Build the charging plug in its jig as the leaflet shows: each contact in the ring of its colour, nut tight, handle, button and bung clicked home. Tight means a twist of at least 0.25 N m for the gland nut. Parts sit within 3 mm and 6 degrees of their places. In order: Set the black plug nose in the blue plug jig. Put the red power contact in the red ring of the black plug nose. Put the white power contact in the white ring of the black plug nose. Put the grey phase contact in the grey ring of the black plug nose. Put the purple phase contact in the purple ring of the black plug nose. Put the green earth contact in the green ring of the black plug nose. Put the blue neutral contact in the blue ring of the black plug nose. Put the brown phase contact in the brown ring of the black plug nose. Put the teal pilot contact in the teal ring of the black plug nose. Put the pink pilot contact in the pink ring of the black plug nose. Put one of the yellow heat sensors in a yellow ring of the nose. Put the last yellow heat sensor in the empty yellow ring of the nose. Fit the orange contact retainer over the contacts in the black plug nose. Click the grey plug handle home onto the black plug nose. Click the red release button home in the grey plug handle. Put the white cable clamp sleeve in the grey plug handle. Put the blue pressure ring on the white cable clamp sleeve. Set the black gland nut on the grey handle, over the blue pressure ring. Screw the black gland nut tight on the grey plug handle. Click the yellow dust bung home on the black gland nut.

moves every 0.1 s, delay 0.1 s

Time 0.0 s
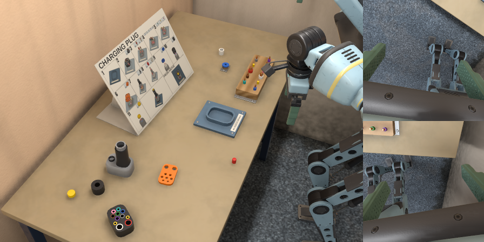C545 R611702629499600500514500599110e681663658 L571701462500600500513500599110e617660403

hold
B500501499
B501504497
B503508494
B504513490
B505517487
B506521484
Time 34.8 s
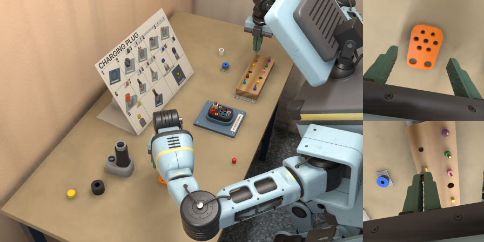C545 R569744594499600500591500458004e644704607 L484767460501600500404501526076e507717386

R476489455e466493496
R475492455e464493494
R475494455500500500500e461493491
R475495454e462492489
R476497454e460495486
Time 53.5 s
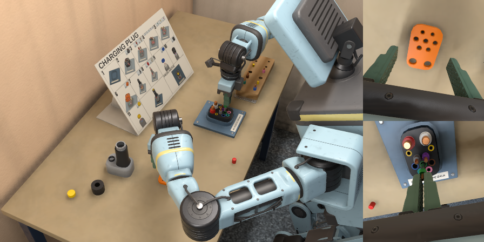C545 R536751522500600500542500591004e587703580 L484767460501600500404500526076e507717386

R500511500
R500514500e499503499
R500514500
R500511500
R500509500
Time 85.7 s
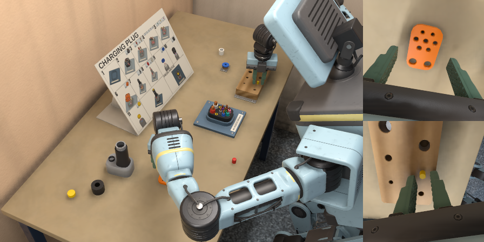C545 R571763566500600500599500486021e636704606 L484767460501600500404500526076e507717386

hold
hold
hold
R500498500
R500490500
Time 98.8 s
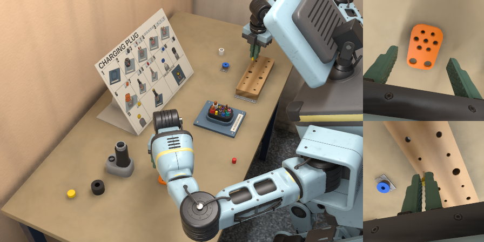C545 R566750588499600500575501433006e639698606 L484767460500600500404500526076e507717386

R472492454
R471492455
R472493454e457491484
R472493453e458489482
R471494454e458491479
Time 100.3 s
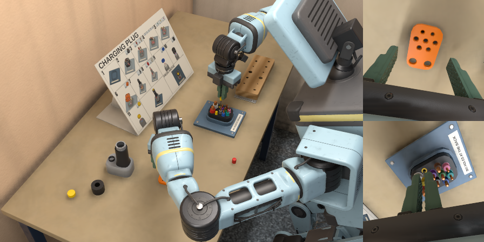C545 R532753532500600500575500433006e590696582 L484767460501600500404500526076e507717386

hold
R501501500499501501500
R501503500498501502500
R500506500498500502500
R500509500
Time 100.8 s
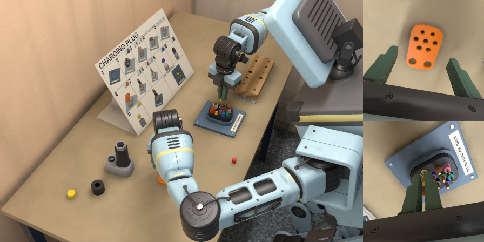C545 R532754532498600497574500433006e592697583 L484767460501600500404500526076e507717386

R500511500
R500512499
R500510499
R500507500
R500504500
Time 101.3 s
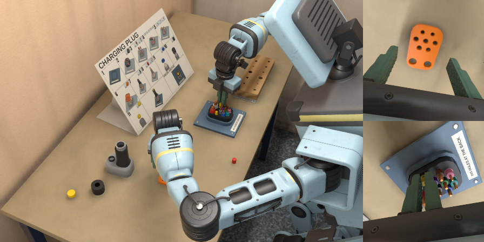C545 R532759531498600497574500433006e591700584 L484767460501600500404500526076e507717386

hold
hold
hold
R500500500500500500510 L500509500499500501500
R500500500500500500505 L500518500
L500519500
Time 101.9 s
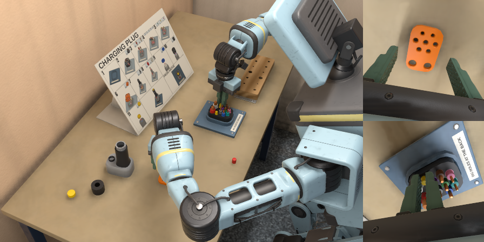C545 R532760531497600497574500433011e591700584 L484771460500600499404500526076e507719386

L500515500500499500460
L500509500500499500460
L500503500501500500460
L500500500501500500460
L500500500500500500490
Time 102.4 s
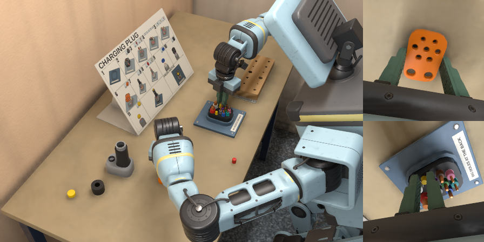C545 R532760531498600497574500433011e591700584 L484775460500600500403500526050e507720386

L500500500500500500490
L500500500500500500490
hold
R500499500
R500491500
R501483501
R505480508
R510483517 L500498500
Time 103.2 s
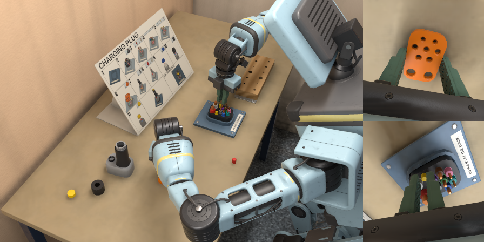C545 R533755532497600497574500433011e593697585 L484775460500600500403500526050e507720386

R518489530500500499500 L502492503500499500500
R524495539e532496524 L506485508500496500500
R528499543501500499500e537498525 L514481520500488500500
R529501544e540500524 L522480532500480500500
R528503544 L528482539500476500500
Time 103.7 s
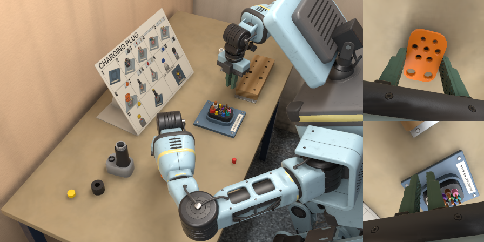C545 R544751550498600498574500433011e610696597 L489768466500600500401500513050e505718392

R528504545 L531484542499474500500
R528504544501500499500 L532483543500473500500
R527505543 L532483544501473500500
R526506541501500499500 L531484544501472500500e497492547
R524505538 L531485544500472500500e499482548
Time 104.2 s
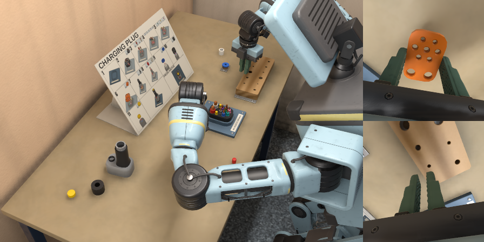C545 R559753575499600499574500433011e633699605 L505759489500600500407500464050e501717416

R518504528 L532486544500473499500e502481547
R512503519500500499500 L532487544501473500500e506487549
R506501510 L532488544501472500500e509489548
L531489544500472500500e512481546
L528492540500475500500e514482541
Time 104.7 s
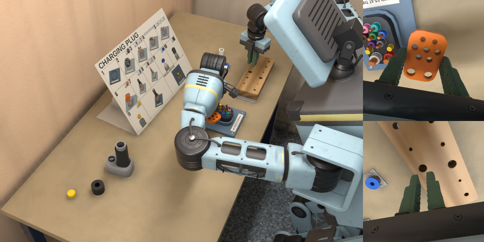C545 R566755586500600500574500433011e641701607 L523752513500600500437500423050e505707442

L524496533501479500500
L514505520501487500500
L505513508
L501511501500499499500
hold
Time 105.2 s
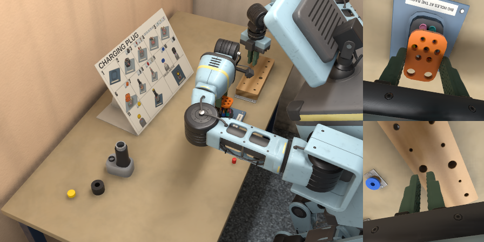C545 R566755586500600500574500433011e641701607 L531754525500600500458500409050e509707452

hold
hold
L500504500500499500500
L500509499499498500500
L500508499
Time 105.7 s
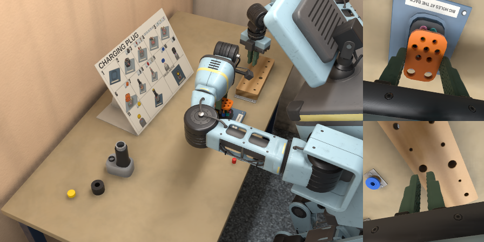C545 R566755586500600500574500433011e640701607 L531756525501600499460499408050e509708452

L500505500
L500506500
L500509500
L500509500
L500507500
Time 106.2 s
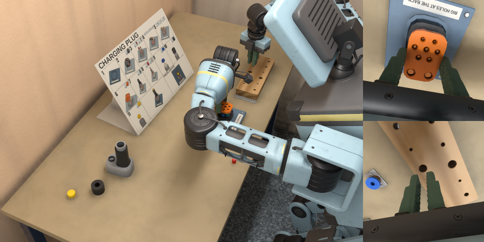C545 R566755586500600500574500433011e640701607 L531760525501600499460499408050e509710452

L500504500
hold
hold
L500500500500500500511
hold
hold
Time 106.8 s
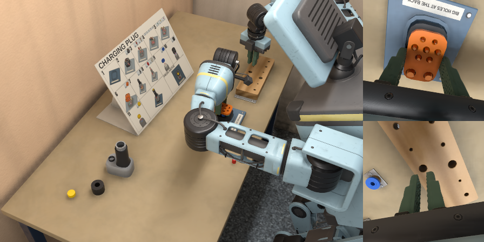C545 R566755586500600500574500433011e640701607 L531761525500600499460499408057e509711452

hold
L500498500
L500491499
L497484498500500500503
L486482490
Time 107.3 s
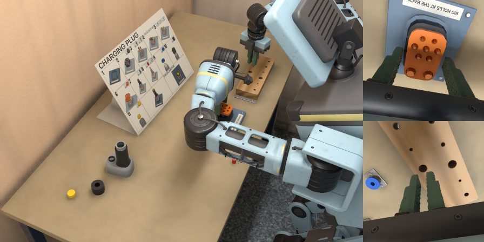C545 R566755586500600500574500433011e640701607 L531758525500600499460499408064e509709452

L474484482500499500500
L465486474500498500500
L460486471500498500500
L457486470500498500500
L457488470500498500500
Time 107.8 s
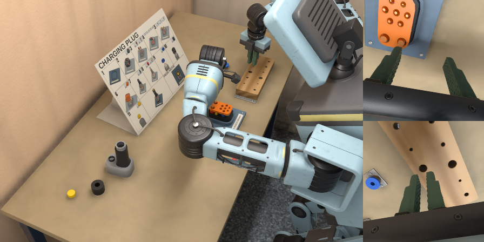C545 R566755586500600500574500433011e641701607 L514750513500600499462499407064e503705436

L457489469500498500500
L457489469500498500500
L457489469
L457489469500498500500
L457489470500498501500
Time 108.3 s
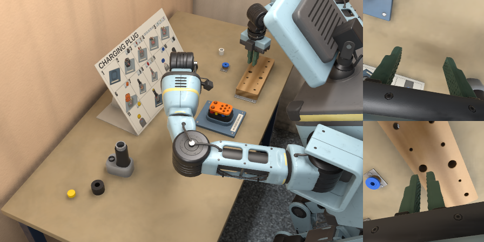C545 R566755586500600500574500433011e641701607 L491744496501600499465500406064e501703420

L457490470500498501500
L457491469500498500500
L456491469500498500500
L456491469500498501500
L456492469500498501500e501491493
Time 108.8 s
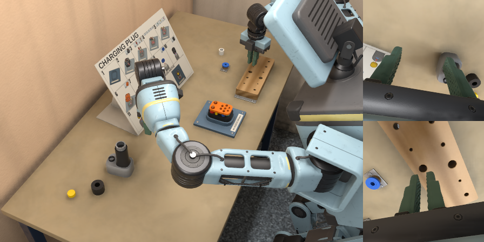C545 R566755586500600500574500433011e641701607 L467739479501600500469500405064e501701412

L459494471500498501500
L462496473500498501500
L473502481
L485507490
L494506497
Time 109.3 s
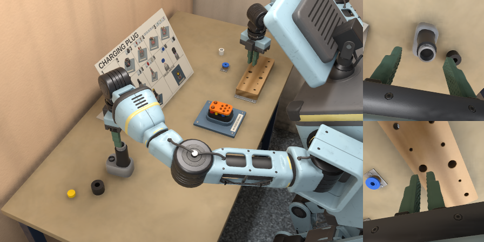C545 R566755586500600500574500433011e640701607 L448737465500600500472500404064e501699412

hold
hold
hold
L500510500501499500500
L500520500
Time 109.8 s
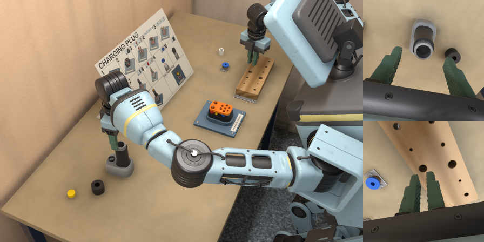C545 R566755586500600500574500433011e640701607 L448739465499600500472500404064e501700412

L500527500
L500529500
L500524500
L500516500500500499460
L500508501500500500460
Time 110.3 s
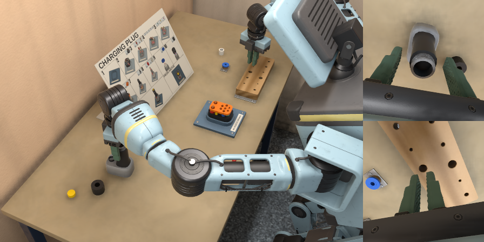C545 R566755586500600500574500433011e640701607 L448752465500600500473500404064e501706410

L501503500500500500460
L500500500500500500460
L500499500500500500461
hold
L500498500500501500500
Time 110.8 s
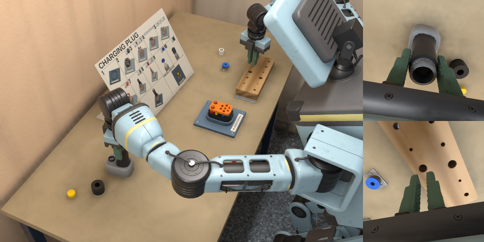C545 R566755586500600500574500433011e640701607 L448753465500600500473500404039e501706410

L503492502500504500500
L508485506500508500500
L519483514500521500500
L529484522500534500500
L535485527500541500500
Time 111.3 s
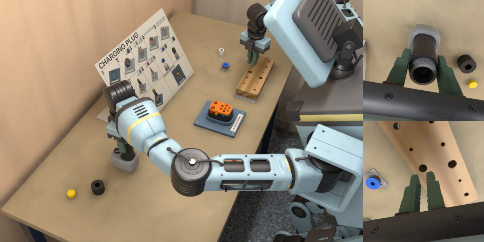C545 R566755586500600500574500433011e640701607 L455747471500600500444500417039e501704410

L537486528500542500500
L537487528500542500500
L537488528500543500500
L537489527500543500500e500491514
L537489527500543500500e501491514
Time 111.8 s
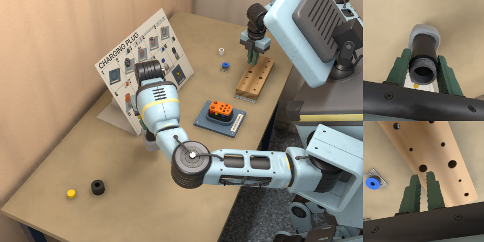C545 R566755586500600500574500433011e640701607 L475740486500600500401500483039e501701415

L537489528500543500500
L537489528500543500500e502489520
L537490528500543500500e503485521
L537489528500543500500
L537491528500543500500
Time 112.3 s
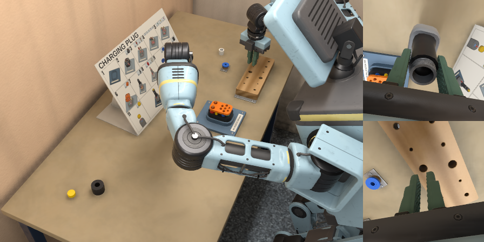C545 R566755586500600500574500433011e640701607 L496735501500600500420500561039e502696426

L537490528500543500500e506488527
L537491527499543500500e509484525
L536491528500542500500e510486528
L536492528500542500500e510495529
L536493527500543500500e511498530
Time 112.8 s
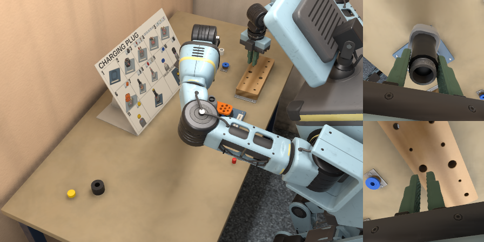C545 R566755586500600500574500433011e640701607 L516730517500600500489500599039e507690442

L535495526500541500500
L531498523500535500500
L519506514500522500500
L507513506500509500500
L501511501
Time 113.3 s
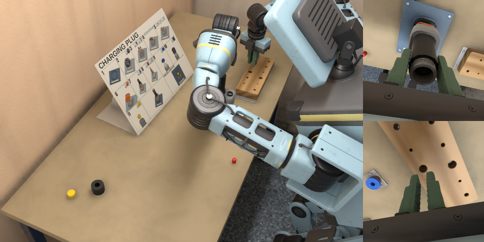C545 R566755586500600500574500433011e640701607 L529731527500600500540500592039e511691453

hold
L500499500500500500500
L500499500
hold
L500504499500501500500
